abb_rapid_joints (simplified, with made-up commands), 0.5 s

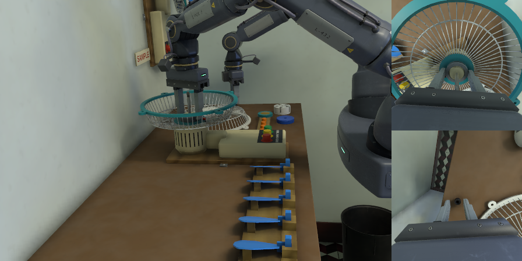R joints 47 47 32 73 -47 63 -25, 508 -473 27, 0 0 -100, -35 94 0, 32. L joints -11 56 22 66 -38 73 -77, 567 17 119, 1 0 -100, 89 -46 1, 55. Torso joints 468. Base. Camera 311 1009 407, 23 -92 -31, -97 -21 -8
T_ROB_R: MoveAbsJ [47.5,47.1,32.2,73.4,-47.0,63.1,-25.0], v10, fine, tool0;
T_ROB_R: g_MoveTo 31.9;
T_ROB_L: MoveAbsJ [-11.2,56.3,21.7,66.2,-37.9,72.8,-76.9], v10, fine, tool0;
T_ROB_L: g_MoveTo 54.6;
Set_torso [467.8];
Set_base [0.0,0.0,0.0];

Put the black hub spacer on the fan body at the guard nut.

T_ROB_R: MoveAbsJ [47.3,48.5,31.5,73.3,-47.6,61.9,-25.1], v30, fine, tool0;
T_ROB_R: g_MoveTo 10.9;
T_ROB_L: MoveAbsJ [-12.8,53.5,22.9,62.1,-36.3,79.8,-80.0], v150, fine, tool0;
T_ROB_L: g_MoveTo 69.6;
Set_base [0.0,0.2,0.0];
